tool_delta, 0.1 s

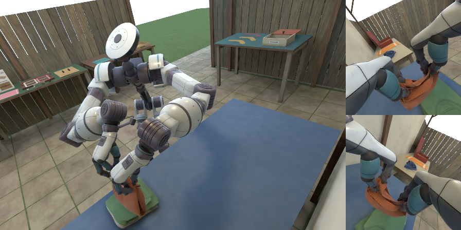R -330 573 488, 7 99 -14, -54 -8 -84, 0, tips 16 45 153, 33 58 154, 6 66 156. L -255 575 415, -15 99 6, 80 9 60, 0, tips 24 -41 154, 29 -62 155, 7 -59 154. Base. Camera 828, -8 56 83, 99 15 0

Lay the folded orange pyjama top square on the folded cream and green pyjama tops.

R500499499500500500500t509531488i495485493m501488494 L500501499500500500500t501468487i499520492m500508496 B502500472
